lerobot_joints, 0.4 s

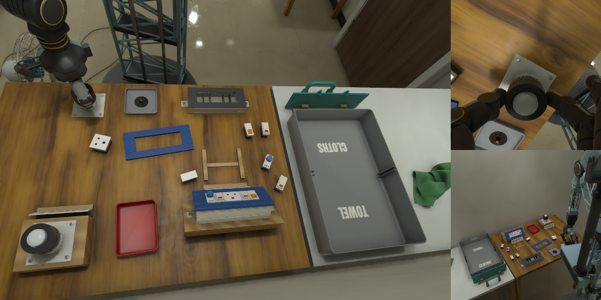R joints -5 37 -3 137 16 6 123, 483 9 67, 0 -1 -100, -73 -68 1, 52, tips 0 -39 176, 30 95 176, 0 37 178, -30 105 172. Torso joints 587. Camera 894 406 719, -46 6 -89, -18 97 16
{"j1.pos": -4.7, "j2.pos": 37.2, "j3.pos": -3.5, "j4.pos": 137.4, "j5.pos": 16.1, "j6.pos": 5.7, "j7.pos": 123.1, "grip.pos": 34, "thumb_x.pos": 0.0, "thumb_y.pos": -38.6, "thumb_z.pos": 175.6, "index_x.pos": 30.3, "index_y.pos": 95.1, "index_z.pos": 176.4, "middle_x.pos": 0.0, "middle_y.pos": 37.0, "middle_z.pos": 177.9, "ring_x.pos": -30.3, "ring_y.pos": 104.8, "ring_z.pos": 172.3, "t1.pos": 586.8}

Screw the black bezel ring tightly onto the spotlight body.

{"j1.pos": -6.0, "j2.pos": 37.2, "j3.pos": -5.1, "j4.pos": 137.5, "j5.pos": 28.6, "j6.pos": 6.3, "j7.pos": 134.6, "grip.pos": 25, "thumb_x.pos": 0.0, "thumb_y.pos": -20.9, "thumb_z.pos": 170.8, "index_x.pos": 30.3, "index_y.pos": 94.7, "index_z.pos": 176.6, "middle_x.pos": 0.0, "middle_y.pos": 8.9, "middle_z.pos": 169.6, "ring_x.pos": -30.3, "ring_y.pos": 108.0, "ring_z.pos": 170.2, "t1.pos": 586.9}
